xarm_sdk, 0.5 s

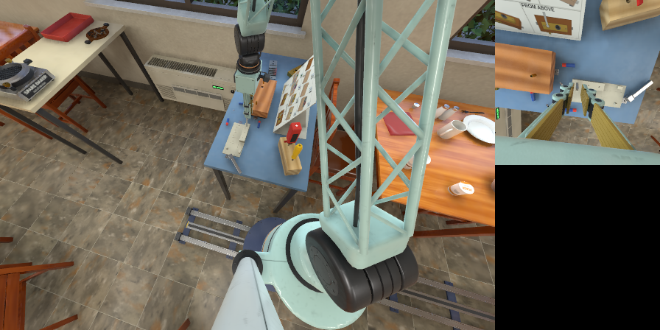R 656 247 138, 0 0 -100, -98 20 0, 20. Base. Camera 41 214 792, 43 3 -90, 6 -100 0
arm.set_servo_cartesian([656.0, 246.6, 138.3, 179.8, 0.1, -101.7])
arm.set_gripper_position(98)
base.move(0.0, 0.0, 0.0)

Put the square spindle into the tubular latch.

arm.set_servo_cartesian([656.4, 255.7, 99.1, 179.8, 0.1, -101.7])
base.move(0.0, 0.1, 0.0)
